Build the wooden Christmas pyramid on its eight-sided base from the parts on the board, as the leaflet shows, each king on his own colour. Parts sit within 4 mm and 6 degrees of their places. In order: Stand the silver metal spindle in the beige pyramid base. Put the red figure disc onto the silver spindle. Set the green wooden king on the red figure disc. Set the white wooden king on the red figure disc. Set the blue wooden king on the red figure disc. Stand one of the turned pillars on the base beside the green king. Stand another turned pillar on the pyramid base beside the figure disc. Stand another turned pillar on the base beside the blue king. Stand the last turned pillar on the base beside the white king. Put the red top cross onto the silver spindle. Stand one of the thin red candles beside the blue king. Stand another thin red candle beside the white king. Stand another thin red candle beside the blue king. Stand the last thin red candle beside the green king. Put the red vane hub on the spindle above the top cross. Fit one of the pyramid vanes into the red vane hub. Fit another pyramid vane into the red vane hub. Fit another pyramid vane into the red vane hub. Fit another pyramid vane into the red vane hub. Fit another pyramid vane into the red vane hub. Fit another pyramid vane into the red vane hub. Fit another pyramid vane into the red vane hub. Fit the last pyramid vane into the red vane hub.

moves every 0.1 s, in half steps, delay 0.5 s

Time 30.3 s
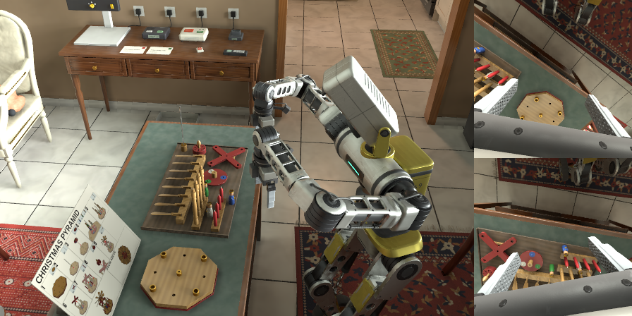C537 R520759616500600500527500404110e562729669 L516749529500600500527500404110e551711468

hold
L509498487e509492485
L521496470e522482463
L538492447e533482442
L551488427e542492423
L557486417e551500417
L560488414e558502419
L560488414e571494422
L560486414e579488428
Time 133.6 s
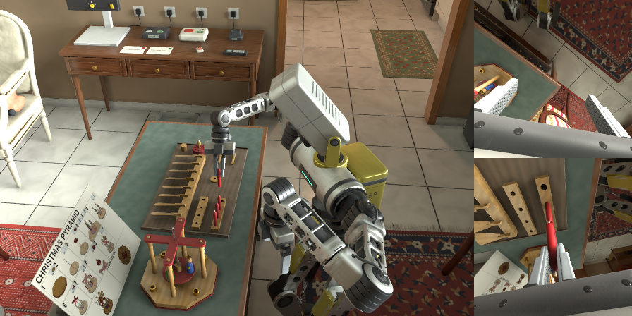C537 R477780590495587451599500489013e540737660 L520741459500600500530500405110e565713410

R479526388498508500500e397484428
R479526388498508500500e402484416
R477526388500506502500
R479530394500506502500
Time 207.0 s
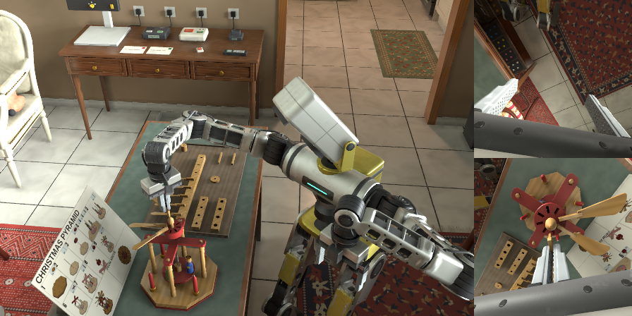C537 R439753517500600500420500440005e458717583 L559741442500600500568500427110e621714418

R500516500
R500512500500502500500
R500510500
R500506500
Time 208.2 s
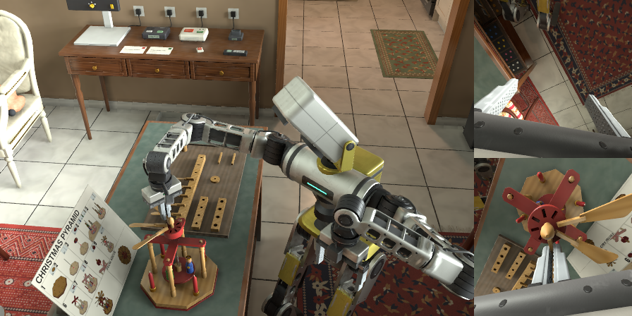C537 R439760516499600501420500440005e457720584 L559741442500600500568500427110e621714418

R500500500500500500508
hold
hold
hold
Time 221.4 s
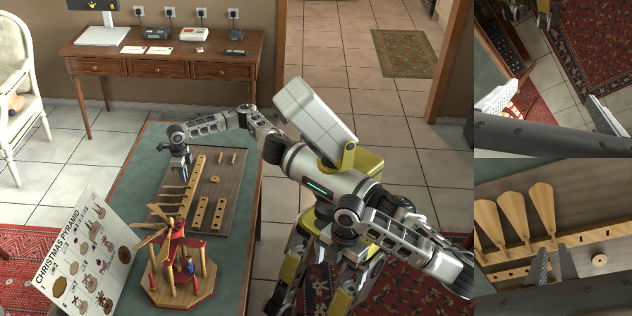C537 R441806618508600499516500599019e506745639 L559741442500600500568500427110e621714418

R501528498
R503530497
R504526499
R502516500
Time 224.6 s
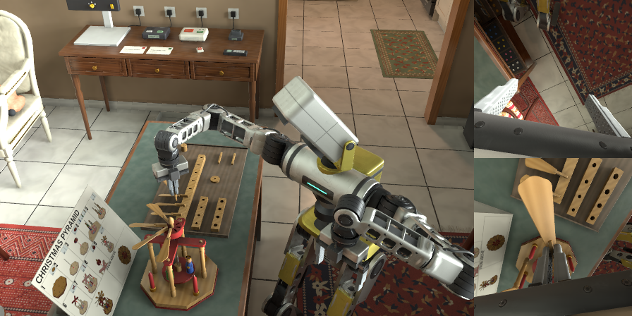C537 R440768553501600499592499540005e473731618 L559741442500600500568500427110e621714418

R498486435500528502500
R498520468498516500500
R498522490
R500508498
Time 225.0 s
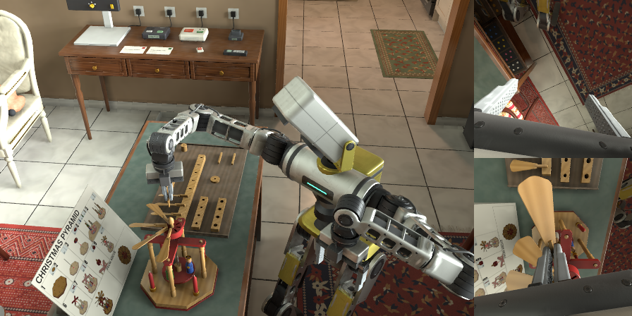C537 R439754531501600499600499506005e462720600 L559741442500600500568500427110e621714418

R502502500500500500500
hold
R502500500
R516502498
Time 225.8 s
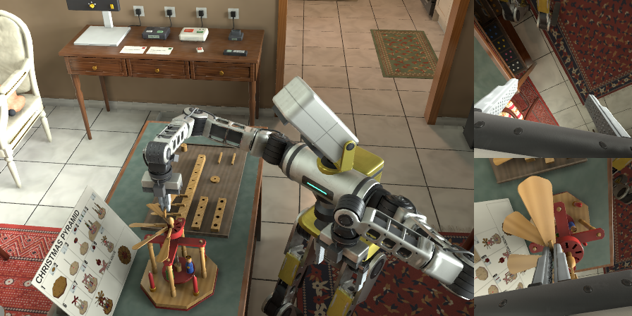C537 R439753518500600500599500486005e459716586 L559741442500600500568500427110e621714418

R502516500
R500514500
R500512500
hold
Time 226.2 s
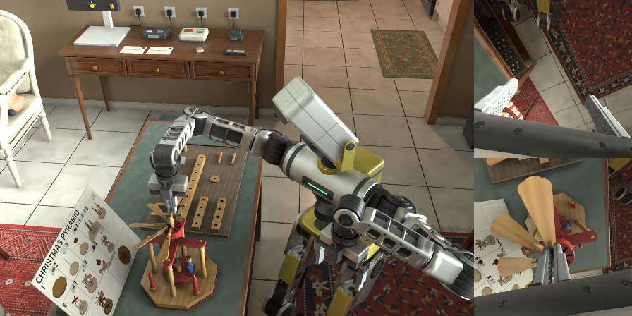C537 R444755517500600500599500486005e459716586 L559741442500600500568500427110e621714418

hold
R500500500
hold
R500502500
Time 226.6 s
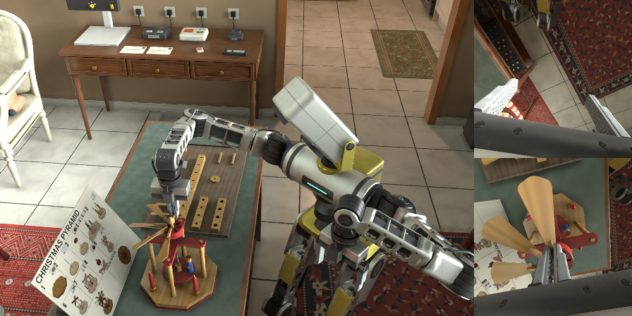C537 R445759517500600500599500486005e458718587 L559741442500600500568500427110e621714418

R500512500e500498502
R500520500e500500502
R500514500
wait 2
R500500500500500500510
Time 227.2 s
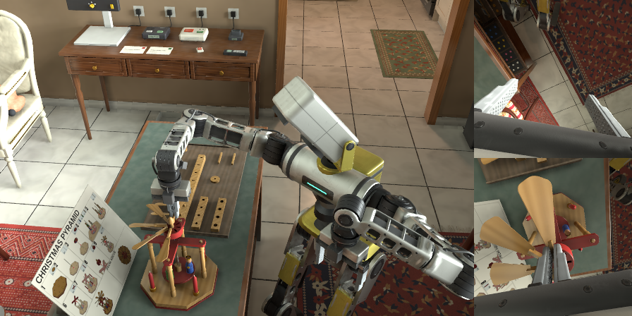C537 R445760517500600500599500486005e458718587 L559741442500600500568500427110e621714418

R500500500500500500508
hold
hold
hold
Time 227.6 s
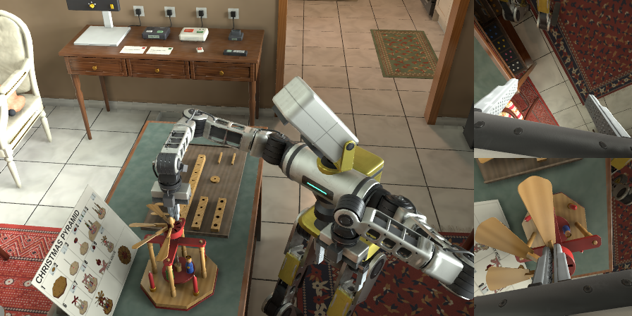C537 R445762517500600500599500486005e458718588 L559741442500600500568500427110e621714418

hold
R500476500
R499454504500502500500
R488452524502512500500
R476466550502526500500
R461496580502540500500
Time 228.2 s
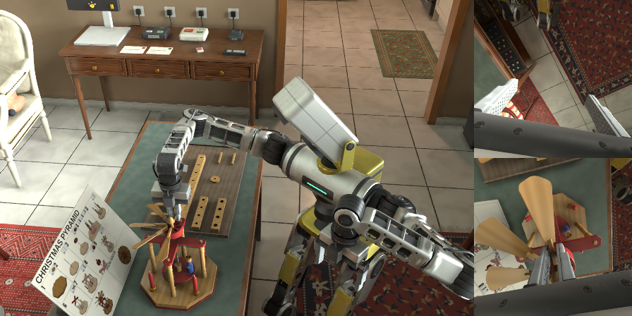C537 R445762517500600500599500486013e458718588 L559741442500600500568500427110e621714418

R451526599502550500500
R449540608502554500500
R454542611504556499500
R465542612503556497500
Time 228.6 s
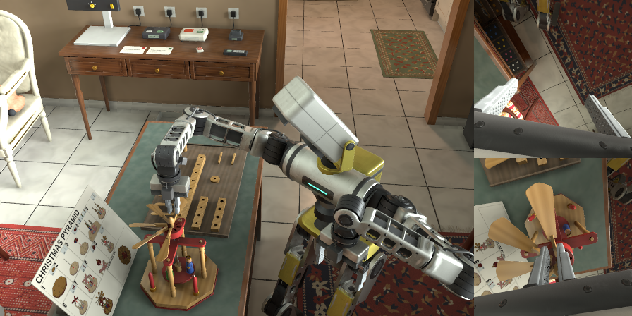C537 R444755520500600500598500482013e459716588 L559741442500600500568500427110e621714418

R476542616501558498500
R491540618502558500500
R503540617504558499503
R517542615501556498500
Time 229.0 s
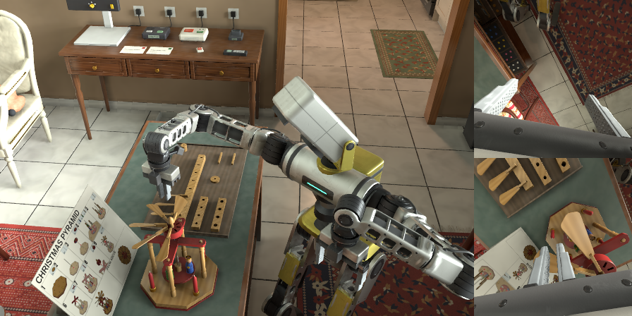C537 R436757537501600501589500454013e463722602 L559741442500600500568500427110e621714418

R527542613501554498500e571550558
R532546609501554498500e573550551
R533556603501554498500e576528546
R526574586501548498500e571496542
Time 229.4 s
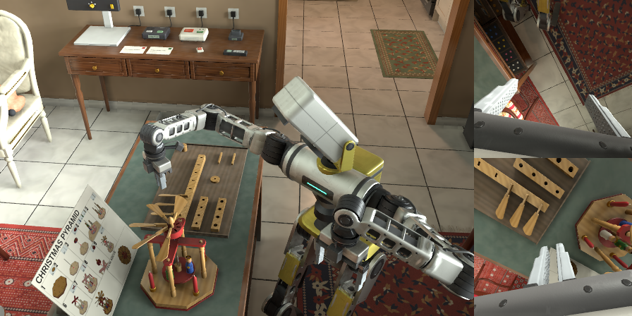C537 R429766562503600501560499420013e473731618 L559741442500600500568500427110e621714418

R518590563501538498503e553494528
R511600534500526498500e530506513
R506602509500514500500
R504584499
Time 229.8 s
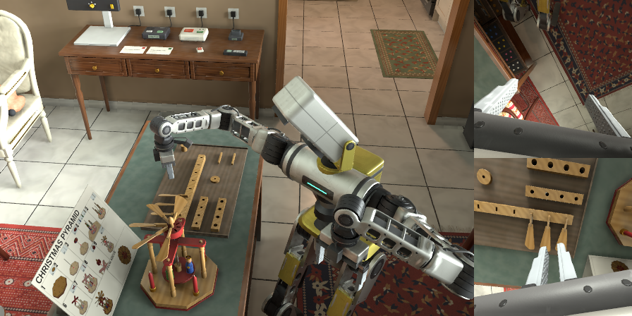C537 R434777590505600500516499401016e488741631 L559741442500600500568500427110e621714418

R504558499
R502530500
hold
hold
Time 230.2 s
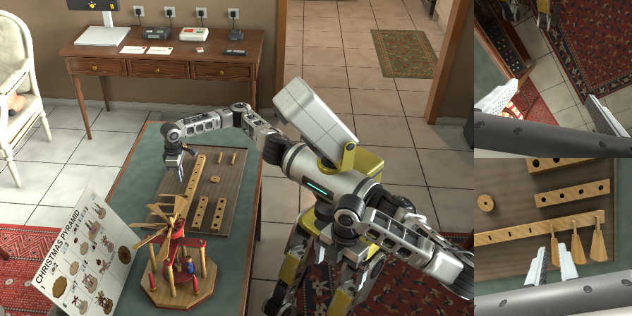C537 R439796605507600499486500401019e500742637 L559741442500600500568500427110e621714418

R500500500
R500502500
R500514500
R498524500500500502500
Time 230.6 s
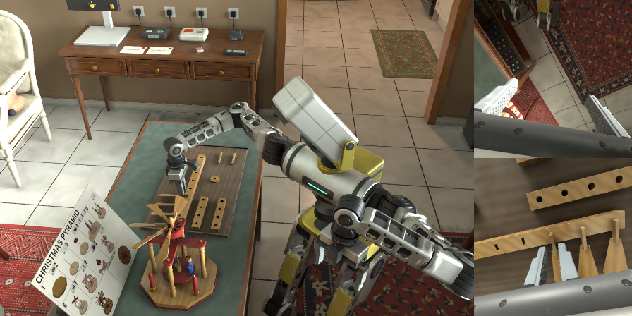C537 R440810605507600499484500401019e499741637 L559741442500600500568500427110e621714418

R500528500
R502526500
R500516500
R500504500
hold
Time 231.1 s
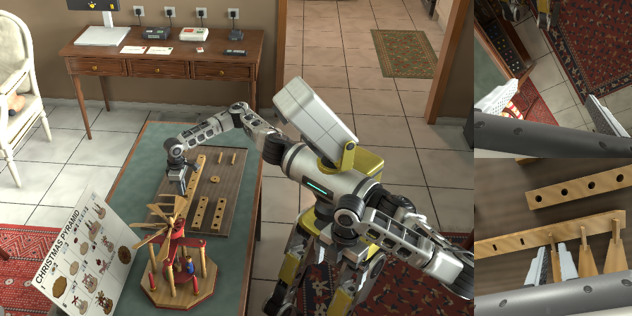C537 R440811605507600499484500401019e499741637 L559741442500600500568500427110e621714418

R500500500500500500481
R500500500
hold
hold
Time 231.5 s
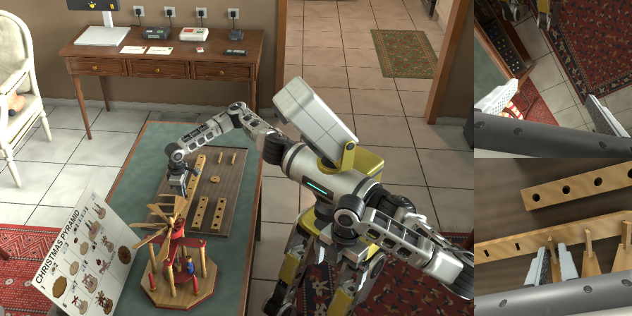C537 R440816605506600499485500401019e498741637 L559741442500600500568500427110e621714418

hold
hold
R500476500e509506504
R500450500e514510505
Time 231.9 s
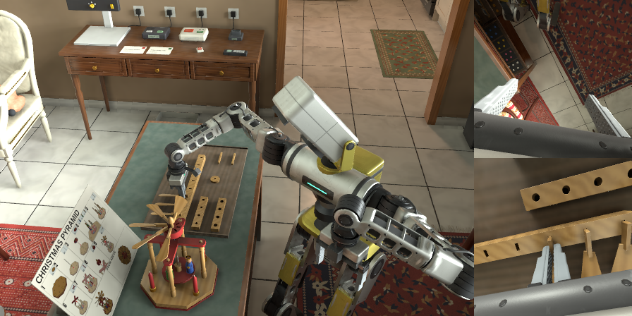C537 R440817605506600499485500401005e498741637 L559741442500600500568500427110e621714418

R502424500500496500500
R499406496500488500500
R490400476500476498500
R475402451500462498500
R461414428500452500500
R452428411500446500500
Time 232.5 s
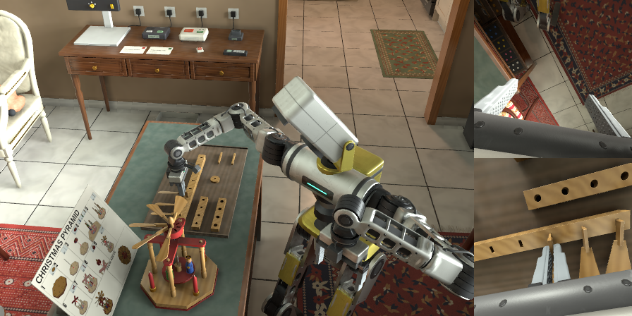C537 R440813605506600499484500401005e500742637 L559741442500600500568500427110e621714418

R448440404500444502500
R446446402500444502500
R447446400499442502500
R449446399499442502500
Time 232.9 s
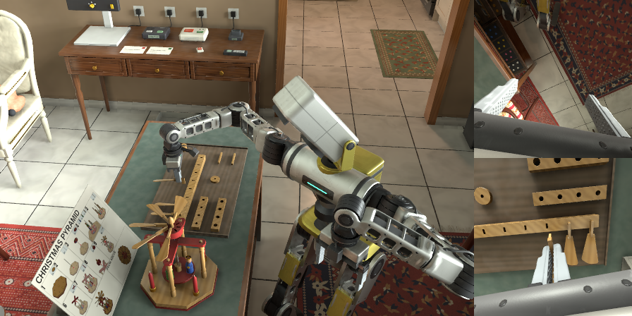C537 R437790599506600500502500400005e496740636 L559741442500600500568500427110e621714418

R461446396499440502500
R475442395499438502500e449460416
R493440394499438502500
R510438396499436502500
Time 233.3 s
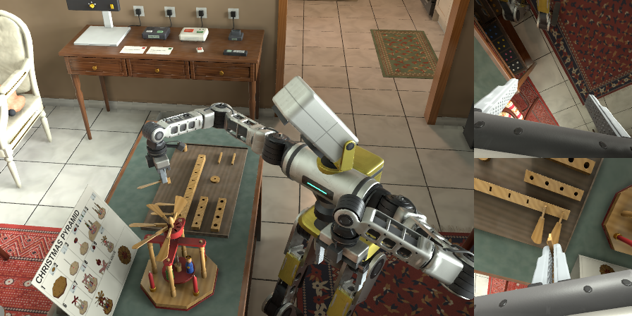C537 R426775579505600502543500410005e478734623 L559741442500600500568500427110e621714418

R532442399498436500500
R547444403498440500500
R561446408498442500500e493464448
R568446412498442500500e500452451
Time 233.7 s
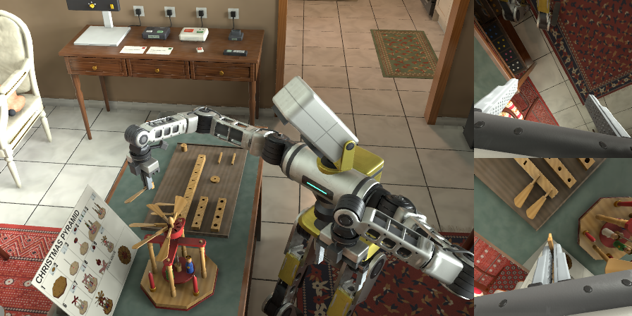C537 R417763556503600503579500438005e464727605 L559741442500600500568500427110e621714418

R571448414498442499500e505444449
R573454413498442499500e511440446
R574466411498440499500e509454440
R571486414498440499500e505476439
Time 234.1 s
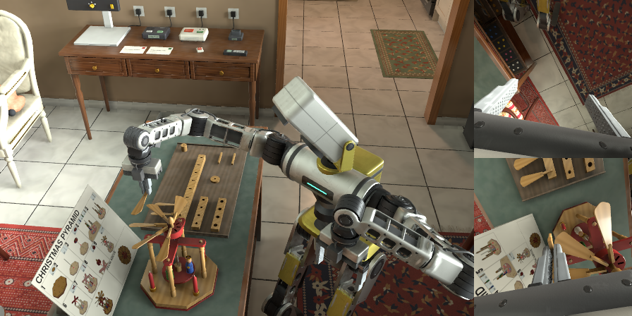C537 R423750534500600503598500482005e459719590 L559741442500600500568500427110e621714418

R547538442498454499500e495508466
R520584474498470499500e487532497
R503586495498486499500
R500562500
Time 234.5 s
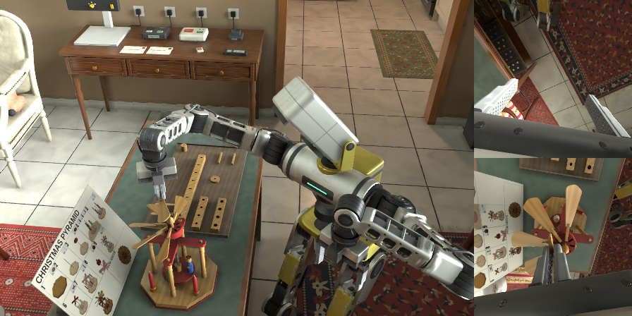C537 R439739514499600502596500527005e460707579 L559741442500600500568500427110e621714418

R502532500500500500500
hold
hold
hold
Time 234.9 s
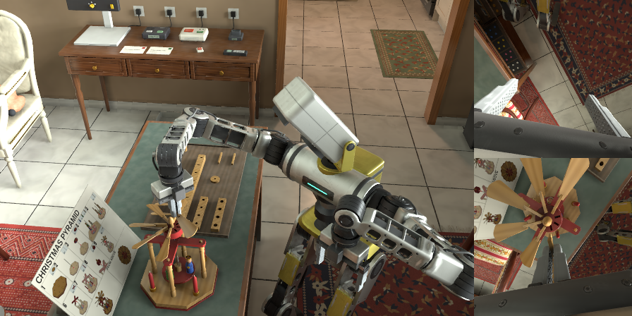C537 R450743502499600501582500557005e459708571 L559741442500600500568500427110e621714418

hold
R498510500495500497500
R498520500492502494500
R498522500495502495500
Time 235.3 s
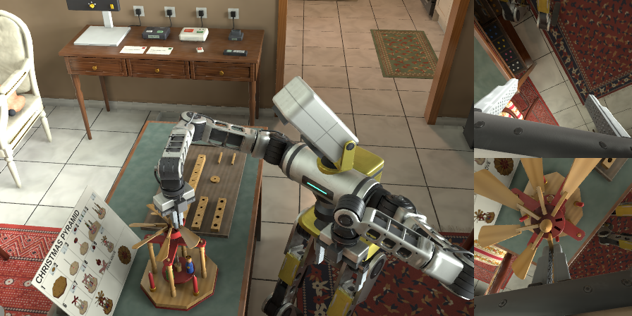C537 R450754501500600500580500560005e458711572 L559741442500600500568500427110e621714418

R500516498497500497500
R501512498
R500510500
hold
R500502500
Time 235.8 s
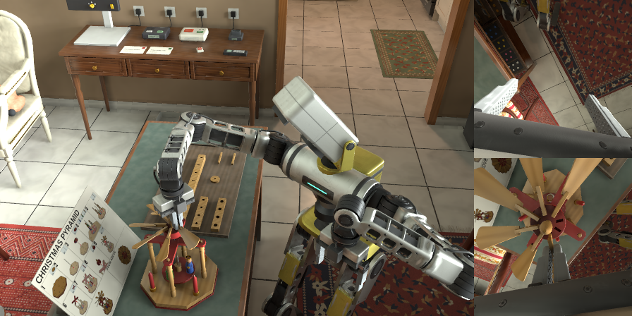C537 R450756501501600498580500560005e457713574 L559741442500600500568500427110e621714418

hold
hold
R500512500
R502522500
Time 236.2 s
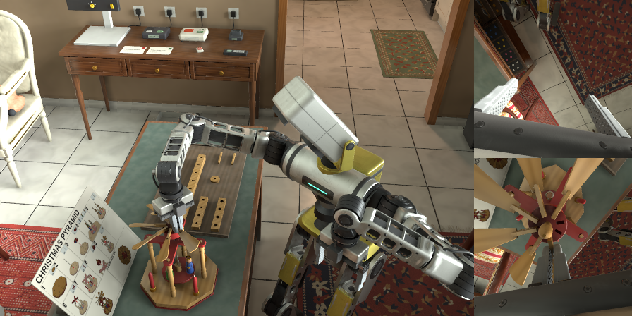C537 R449759501504600496580500560005e457715574 L559741442500600500568500427110e621714418

R500516502
hold
R500502500
hold
R500502500500500500510
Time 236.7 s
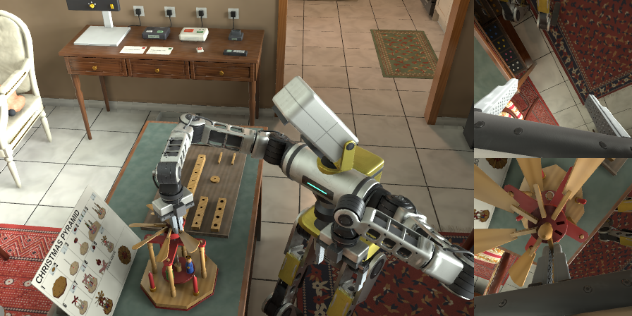C537 R449760501504600496580500560005e457715574 L559741442500600500568500427110e621714418

R500502500500500500508
hold
hold
hold
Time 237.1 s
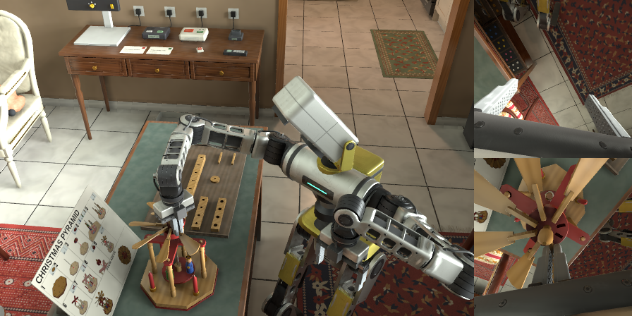C537 R450762501503600496580500560005e457716575 L559741442500600500568500427110e621714418

hold
R500476500
R500450500e507474494
R500426500
R496418507500496500500
R476450541500486500500
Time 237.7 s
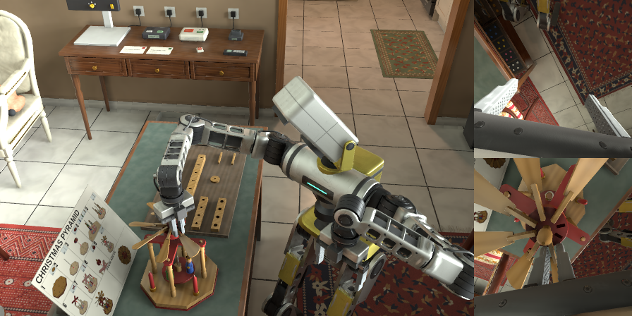C537 R450763501503600496580500560013e457716575 L559741442500600500568500427110e621714418

R455492580500478500503
R442524602500476500500e504530581
R443540606500474500500e509534584
R448546604500474500500e515536583
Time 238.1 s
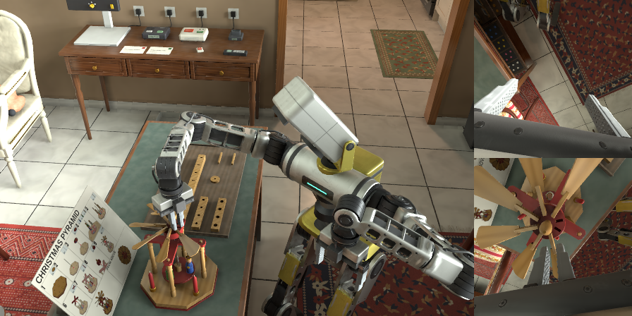C537 R450753501503600496580500560013e458712574 L559741442500600500568500427110e621714418

R455550605500474500500
R464550608500474500500
R475550612500474500500
R488550615500474500500
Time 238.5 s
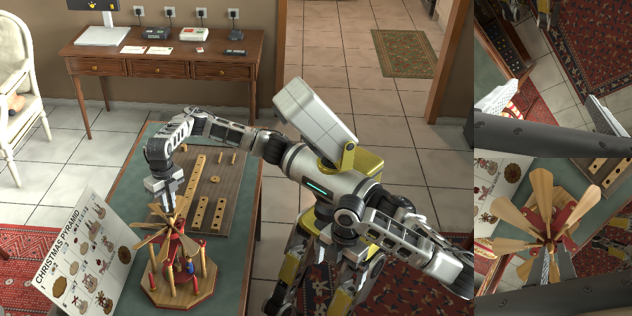C537 R441749516504600496571500570016e459714585 L559741442500600500568500427110e621714418

R499550616502474500503
R509548615502476500500
R519550613500476500500
R522554610500476500500
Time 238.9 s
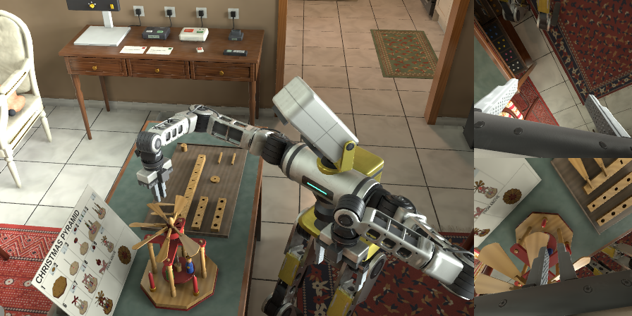C537 R432758536505600496558500582016e463723602 L559741442500600500568500427110e621714418

R523562604502476500500e570542554
R518578584502478500500
R514594561500482500500
R509604535500488500500
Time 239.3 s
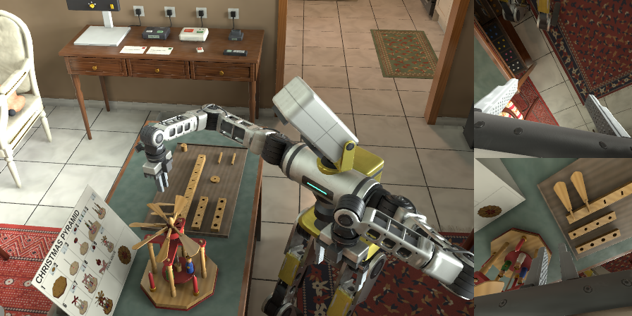C537 R431770565506600497539500592019e474732619 L559741442500600500568500427110e621714418

R505602511500494500500
R504584499
R503560497e495502497
R502530500e500504500
